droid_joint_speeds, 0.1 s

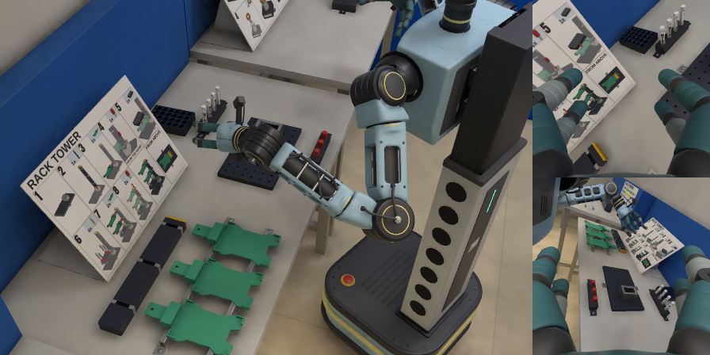R joints 10 14 13 137 -68 96 -147, 299 -91 337, -12 99 -9, 89 15 43, 112, tips 19 -66 131, 19 66 131, -19 66 131, -19 -66 131. L joints -43 24 72 134 91 -65 38, 345 474 229, 88 -13 -46, -30 -90 -33, 71, tips 19 43 131, 19 -44 131, -19 -44 131, -19 45 131. Torso joints 620. Base. Camera -487 1135 1117, 50 -51 -70, -70 -71 0

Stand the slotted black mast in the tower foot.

[0.00, 0.00, 0.00, 0.00, 0.00, 0.00, 0.00, 0.00, 0.000, 0.000, 0.000, 0.000, 0.000, 0.000, 0.000, 0.000, 0.000, 0.000, 0.000, 0.000, -0.26, 0.60, 0.09, -0.49, -0.29, -0.39, -0.27, 0.42, 0.000, -0.010, 0.000, 0.000, -0.029, 0.000, 0.000, -0.029, 0.000, 0.000, 0.029, 0.000, 0.000, 0.000, 0.000, 0.00]
